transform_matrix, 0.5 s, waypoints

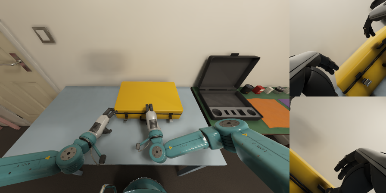R 477 -17 116, 83 9 -55, 54 5 84, 37, tips 16 24 125, 21 82 126, 4 71 125. L 414 175 117, 59 -16 -79, -76 21 -62, 90, tips 15 6 124, 21 -99 125, 4 -99 126. Base. Head 1 46. Camera 151 1 579, 70 1 -72, 1 -100 0
right matrix: -0.103 0.545 0.832 0.477 0.995 0.054 0.088 -0.017 0.003 0.837 -0.547 0.116; gripper: 0.037; thumb: 0.016 0.024 0.125; index: 0.021 0.082 0.126; middle: 0.004 0.071 0.125
left matrix: -0.268 -0.759 0.594 0.414 -0.964 0.212 -0.164 0.175 -0.001 -0.616 -0.788 0.117; gripper: 0.090; thumb: 0.015 0.006 0.124; index: 0.021 -0.099 0.125; middle: 0.004 -0.099 0.126
base: 0.000 0.000 0.000
head: 0.009 0.801

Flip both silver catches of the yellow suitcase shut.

right matrix: -0.103 0.552 0.827 0.476 0.995 0.054 0.088 -0.017 0.004 0.832 -0.555 0.100; gripper: 0.031; index: 0.021 0.070 0.126; middle: 0.004 0.069 0.126
left matrix: -0.268 -0.759 0.594 0.414 -0.963 0.212 -0.164 0.175 -0.001 -0.616 -0.788 0.117; index: 0.021 -0.098 0.125
head: 0.009 0.803
